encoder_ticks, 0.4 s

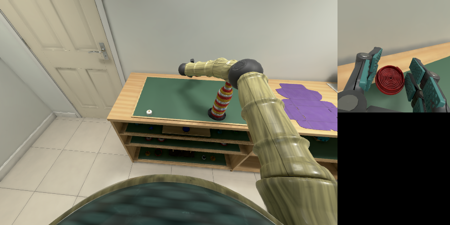R joints 96 6 46 50 54 60 108, 1136 -154 103, 71 -52 -47, -59 -81 0, 53. Torso joints 661. Base. Camera 129 6 688, 67 6 -74, 8 -100 0
3137,2111,2567,2616,2662,2733,3274,53,661,0,0,2048

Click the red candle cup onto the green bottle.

3139,2111,2567,2617,2663,2734,3273,43,661,0,0,2048
